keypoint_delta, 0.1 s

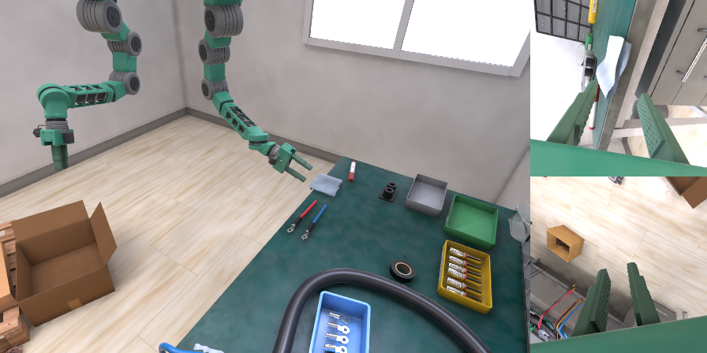R -694 606 884, 2 91 -42, -4 42 91, 24. L 183 659 968, 80 29 -53, -24 96 16, 55. Base. Camera 1439, 2 57 82, 100 -3 0

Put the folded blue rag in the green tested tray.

R500500499 L499505503505492498501490501 B500500500
